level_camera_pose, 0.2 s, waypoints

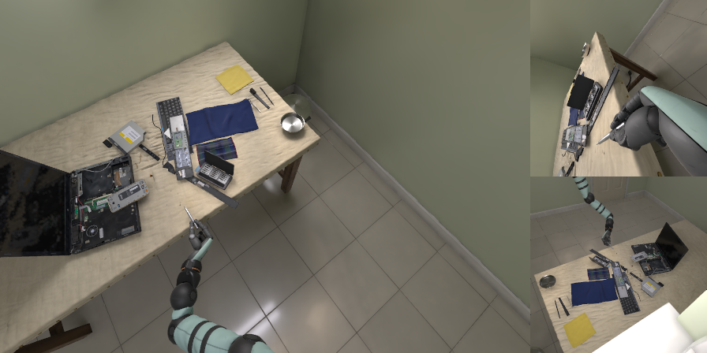R -261 784 131, -52 6 85, 72 56 40, 0, tips 16 39 124, 21 53 125, 5 53 125, -12 43 55, -28 40 51. Base. Camera 1576, 0 93 38, 100 0 0
R435696283448506585572556540000t500500500i500500500m500500500r500500500l500500500 B500500500

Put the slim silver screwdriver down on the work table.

R434699282448507585572557539000t502513496i500492497m500494497
